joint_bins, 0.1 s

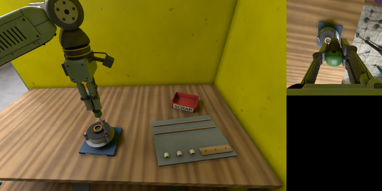R joints -74 116 65 102 59 106 29, 630 112 249, 0 0 -100, -92 -39 0, 31. Torso joints 607. Base. Camera 359 -165 511, 75 30 -58, 33 -94 -6

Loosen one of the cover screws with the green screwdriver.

128 127 128 129 129 128 83 46 129 128 128 128
